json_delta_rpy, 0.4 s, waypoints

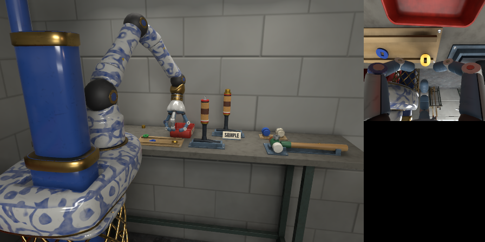R 376 -190 62, -37 0 -93, -47 -86 19, 41, tips 0 -30 132, 24 14 132, -25 14 132. Base. Camera -684 -406 431, 95 16 -28, 17 -99 -1

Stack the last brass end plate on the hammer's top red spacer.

{"arm": {"position": {"x": -11.4, "y": -1.0, "z": -22.6}, "thumb": {"thumb_x": 0.0, "thumb_y": -0.4, "thumb_z": -0.4}, "index": {"index_x": 0.7, "index_y": 0.3, "index_z": 0.3}, "middle": {"middle_x": -0.9, "middle_y": 0.3, "middle_z": 0.3}}, "base": {"forward": -0.1, "left": 0.1, "turn_left": 0.0}}
